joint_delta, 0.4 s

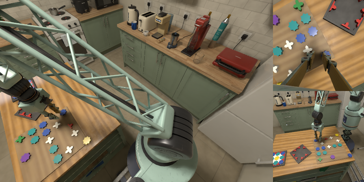R joints -30 48 109 0 22 -24, 674 374 76, 1 1 -100, 80 -59 1, 36. Torso joints 262. Base. Camera 34 160 821, 43 -40 -81, -68 -73 0

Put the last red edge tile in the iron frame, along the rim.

R484478598500435790500 B500500500
